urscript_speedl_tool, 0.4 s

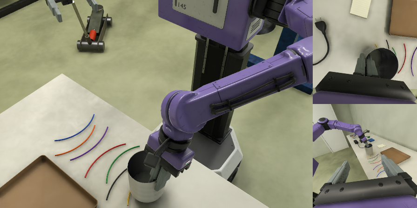R -222 443 763, 49 26 -83, -86 0 -51, 94. L 2 639 342, -25 94 -23, -72 -2 70, 8. Camera 742, 0 74 68, 100 0 0

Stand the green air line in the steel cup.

speedl(in_tool([0.000, 0.000, 0.000, 0.00, 0.00, 0.00]), a=5) # right
rq_move(0) # right
speedl(in_tool([-0.005, -0.018, 0.028, 0.04, 0.00, 0.01]), a=5) # left
rq_move(255) # left
